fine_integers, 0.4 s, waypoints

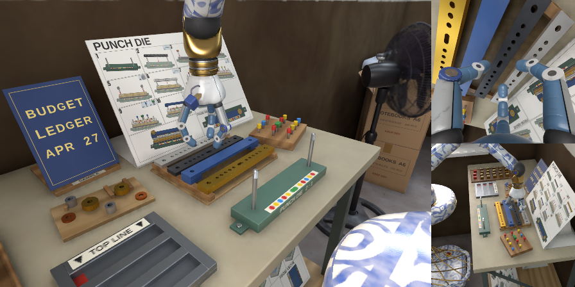R 586 -74 857, 0 -1 -100, 100 5 0, 47, tips 0 -31 146, 28 16 147, -28 16 147. Base. Camera 158 301 1126, 65 -61 -44, -69 -72 -2
58638,-7416,85652,21587,22779,-90,4724,0,-3141,14633,2764,1575,14671,-2753,1558,14670,0,0,0

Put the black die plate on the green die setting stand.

58586,-7291,84146,21623,22817,18,4726,0,-3143,14638,2779,1633,14598,-2773,1543,14599,13,9,0
